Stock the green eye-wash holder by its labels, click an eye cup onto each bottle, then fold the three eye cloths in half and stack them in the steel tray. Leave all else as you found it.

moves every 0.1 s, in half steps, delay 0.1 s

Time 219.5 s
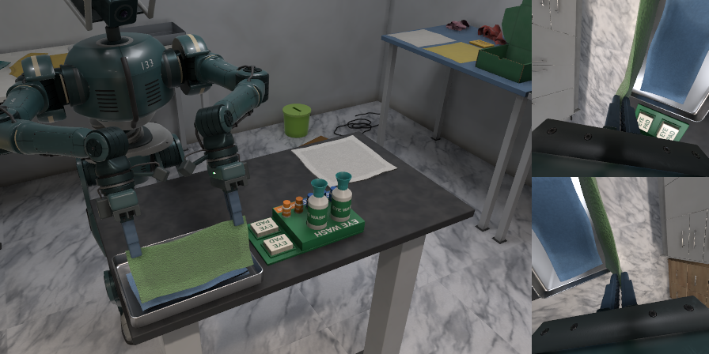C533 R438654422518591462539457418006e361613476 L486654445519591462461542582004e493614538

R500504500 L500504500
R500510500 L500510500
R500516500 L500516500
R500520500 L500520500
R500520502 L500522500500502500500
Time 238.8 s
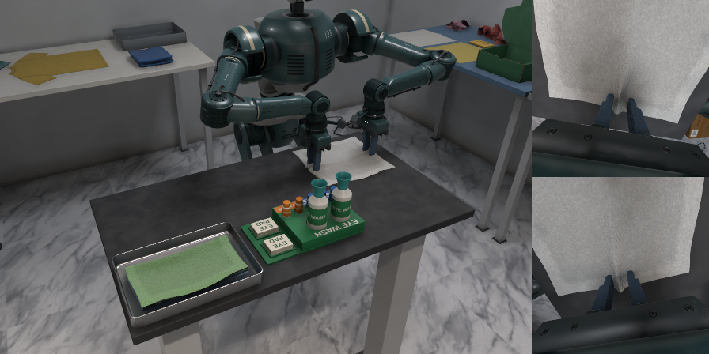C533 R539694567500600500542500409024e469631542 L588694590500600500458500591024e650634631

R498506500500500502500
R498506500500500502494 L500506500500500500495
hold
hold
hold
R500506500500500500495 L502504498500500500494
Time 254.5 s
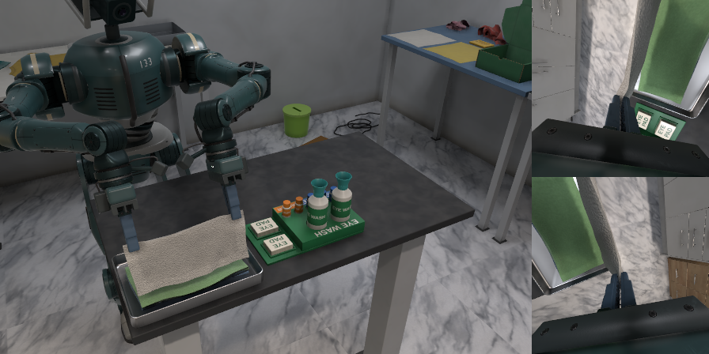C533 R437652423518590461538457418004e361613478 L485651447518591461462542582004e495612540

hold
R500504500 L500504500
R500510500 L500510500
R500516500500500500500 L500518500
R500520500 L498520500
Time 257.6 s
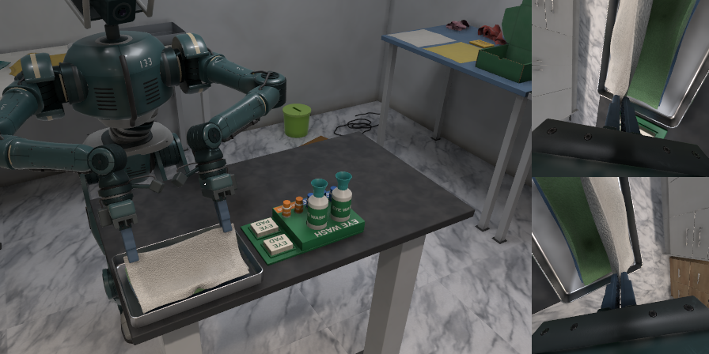C533 R431671437519589458538454420004e347622477 L479671460520588458462547580004e505621548

R495502511498500498500 L497502510498500498500
R493504513498500498500 L495502513
R493504515e490492499 L493502515498500500500
R493502513498502498500e490494501 L493502513498500500500e511494509
R495500511 L497502510
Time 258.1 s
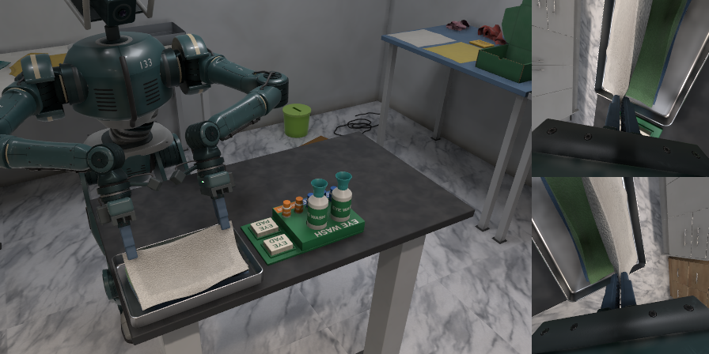C533 R429672440521588457537452421004e344621477 L477672464520588456462548579004e507622550

R497500506 L497500506498502498500
R498504504498500500500
L500500502
hold
hold
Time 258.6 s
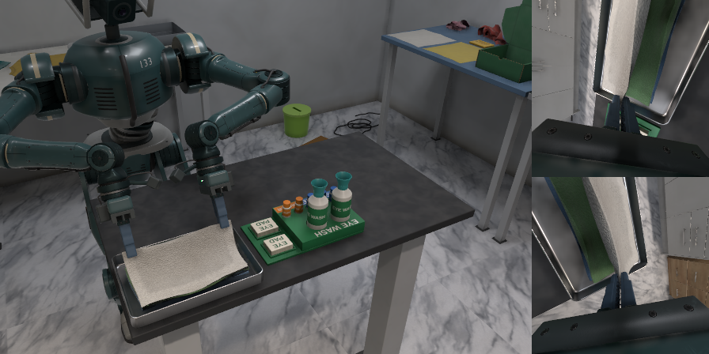C533 R429672442521587456536451421004e343622477 L477672465520587456464549579004e508620551

hold
R498502502 L500502500
R498506504498500500500 L498508502498500500500
R496512504496500498500 L497514506496498498500
R497516506 L497516508496498498500
R495516509496500498500 L495516509496500498500
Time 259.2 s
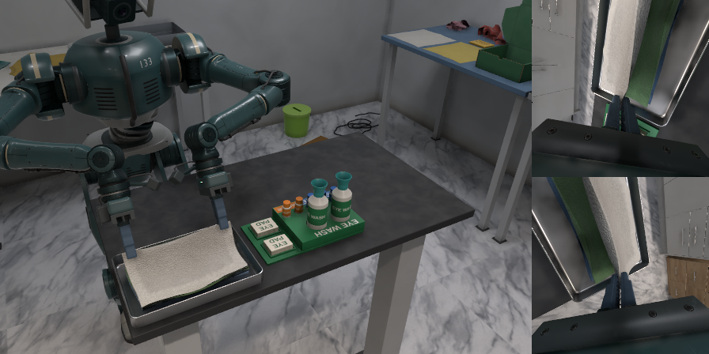C533 R428674443521586454536450422004e342622477 L476674466521586454463550578004e508621551

R495516509496500498500 L497516508496500498500
R495516509496500498500 L497516508496500498500
R495516509496500498500 L495516509496500498500
R497516508496500498500 L495516511496500498500
R497516508494500499500 L495516511496500498500
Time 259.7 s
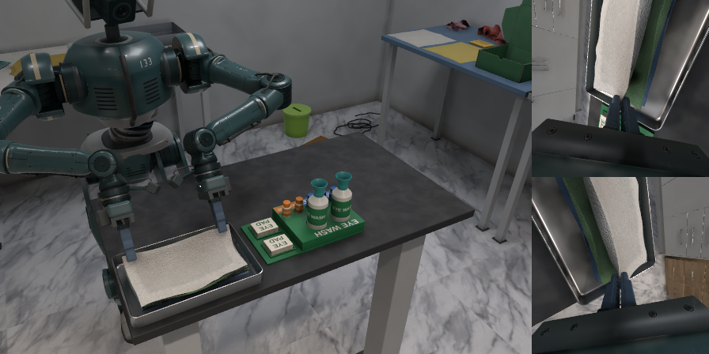C533 R427678445523585452536447423004e340625477 L475678468522585451464553576004e509624553

R495514509494500499500 L497516508494500497500
R495514509496500496500 L495514509
R497512508496500498500 L497512508496500498500
R497510506 L499508506
hold
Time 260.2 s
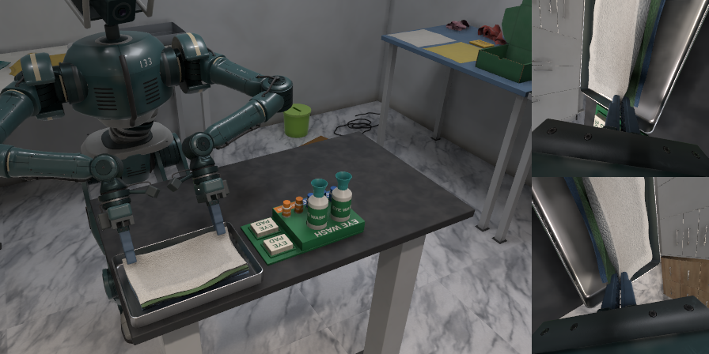C533 R426682448524582448535443426004e338627477 L474682471524582448465557574004e510626554

L500502500
hold
L500500500
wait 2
R500500500500500498518 L500500500500500498518
hold
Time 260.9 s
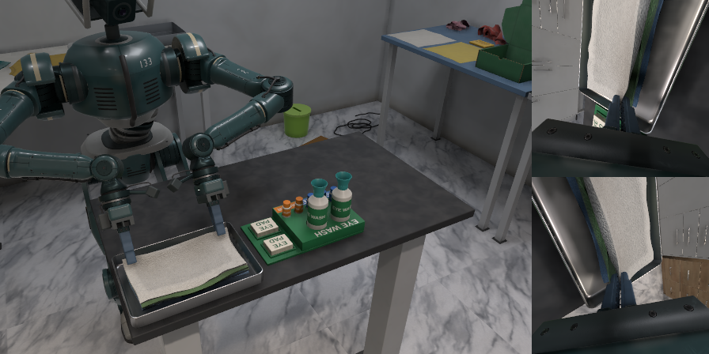C533 R426683448524582448535443426004e338627477 L474682471524582448465557574004e510626555

hold
hold
hold
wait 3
R497492508 L497492508
R492482517 L492482519
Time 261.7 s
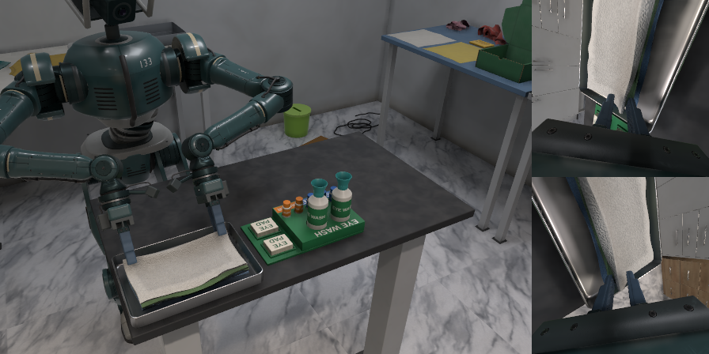C533 R426683448525582448534443426022e338627477 L474682471524582448465557574022e510626554

R487470527498500502500 L487472529
R483466536500500502500 L483466536500500502500
R484464542506500503500 L482462540504500504500
R482464542511500505500 L482464540511500505500
R480464542511500505500 L482464540513500505500
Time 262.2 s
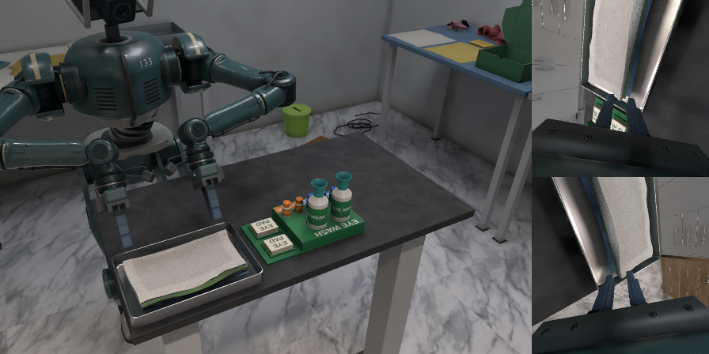C533 R422675456523583449535444425022e335624478 L470675479523583449464556575022e513623557

R480466544511500505540 L482464542513500505540
R480468546513500507540 L480468546513500505540
R479472550515500507540 L479474548515500507540
R479478552517500506540 L477478550517500508540
R477484552517500508540 L477482552517500508540
